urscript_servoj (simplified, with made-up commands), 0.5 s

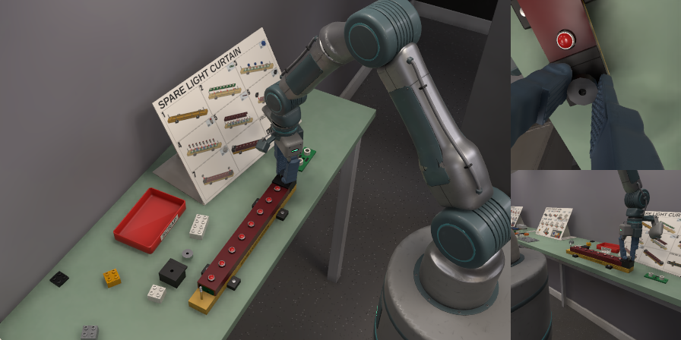R joints 23 38 109 -1 34 109, 510 -209 67, -1 -1 -100, 74 -67 0, 24. Torso joints 245. Base. Camera 75 899 1276, 30 -64 -71, -91 -42 0
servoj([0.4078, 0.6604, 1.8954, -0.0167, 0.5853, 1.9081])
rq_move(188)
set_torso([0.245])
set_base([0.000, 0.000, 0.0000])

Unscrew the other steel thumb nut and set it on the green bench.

servoj([0.3880, 0.6545, 1.9049, -0.0017, 0.5823, 0.7705])
rq_move(255)
